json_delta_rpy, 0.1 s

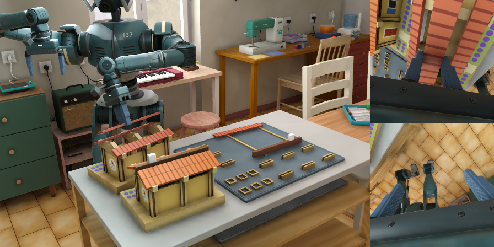R 350 -225 355, 0 0 -100, 0 -100 0, 110. L 536 96 209, 29 28 -91, -66 -63 -41, 32. Base. Camera 1804 352 718, -93 -3 -38, -2 100 -4

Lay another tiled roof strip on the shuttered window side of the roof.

{"left": {"position": {"x": -0.7, "y": 0.2, "z": -7.3}, "grip": 0.00}}
